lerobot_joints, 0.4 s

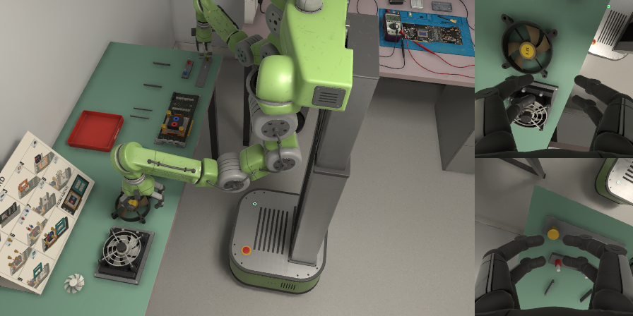R joints 42 9 38 55 140 126 -18, 457 -514 48, 7 3 -100, -38 93 0, 25, tips 19 -21 131, 18 20 131, -18 21 131, -18 -21 131. L joints 15 -13 55 76 106 164 105, 458 297 115, 0 0 -100, -97 -24 0, 61, tips 18 38 141, 18 -38 140, -18 -39 140, -18 39 140. Torso joints 733. Base. Camera 43 892 1295, 11 -57 -82, -98 -18 0
{"right_j1.pos": 42.1, "right_j2.pos": 9.5, "right_j3.pos": 38.5, "right_j4.pos": 54.9, "right_j5.pos": 139.5, "right_j6.pos": 126.0, "right_j7.pos": -18.0, "right_grip.pos": 20, "right_thumb_x.pos": 18.8, "right_thumb_y.pos": -20.7, "right_thumb_z.pos": 131.1, "right_index_x.pos": 18.4, "right_index_y.pos": 20.4, "right_index_z.pos": 130.9, "right_middle_x.pos": -18.4, "right_middle_y.pos": 20.6, "right_middle_z.pos": 130.7, "right_ring_x.pos": -18.4, "right_ring_y.pos": -20.8, "right_ring_z.pos": 130.6, "left_j1.pos": 15.0, "left_j2.pos": -12.7, "left_j3.pos": 54.9, "left_j4.pos": 75.9, "left_j5.pos": 105.8, "left_j6.pos": 164.0, "left_j7.pos": 104.7, "left_grip.pos": 48, "left_thumb_x.pos": 18.4, "left_thumb_y.pos": 38.5, "left_thumb_z.pos": 140.5, "left_index_x.pos": 18.4, "left_index_y.pos": -38.4, "left_index_z.pos": 140.1, "left_middle_x.pos": -18.4, "left_middle_y.pos": -38.8, "left_middle_z.pos": 139.9, "left_ring_x.pos": -18.4, "left_ring_y.pos": 38.7, "left_ring_z.pos": 140.0, "t1.pos": 732.9, "forward.pos": 0.0, "left.pos": 0.0, "turn_left.pos": 0.0}

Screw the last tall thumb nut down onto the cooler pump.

{"right_j1.pos": 42.0, "right_j2.pos": 9.3, "right_j3.pos": 38.4, "right_j4.pos": 55.1, "right_j5.pos": 139.6, "right_j6.pos": 125.9, "right_j7.pos": -17.8, "right_grip.pos": 20, "right_thumb_x.pos": 18.8, "right_thumb_y.pos": -20.3, "right_thumb_z.pos": 131.1, "right_index_x.pos": 18.4, "right_index_y.pos": 20.0, "right_index_z.pos": 130.9, "right_middle_x.pos": -18.4, "right_middle_y.pos": 20.0, "right_middle_z.pos": 130.9, "right_ring_x.pos": -18.4, "right_ring_y.pos": -20.9, "right_ring_z.pos": 130.5, "left_j1.pos": 15.0, "left_j2.pos": -12.7, "left_j3.pos": 54.9, "left_j4.pos": 75.9, "left_j5.pos": 105.8, "left_j6.pos": 164.0, "left_j7.pos": 104.7, "left_grip.pos": 49, "left_thumb_x.pos": 18.4, "left_thumb_y.pos": 38.6, "left_thumb_z.pos": 140.5, "left_index_x.pos": 18.4, "left_index_y.pos": -38.4, "left_index_z.pos": 140.2, "left_middle_x.pos": -18.4, "left_middle_y.pos": -38.7, "left_middle_z.pos": 139.7, "left_ring_x.pos": -18.4, "left_ring_y.pos": 39.0, "left_ring_z.pos": 140.1, "t1.pos": 732.9, "forward.pos": -0.1, "left.pos": 0.0, "turn_left.pos": 0.0}
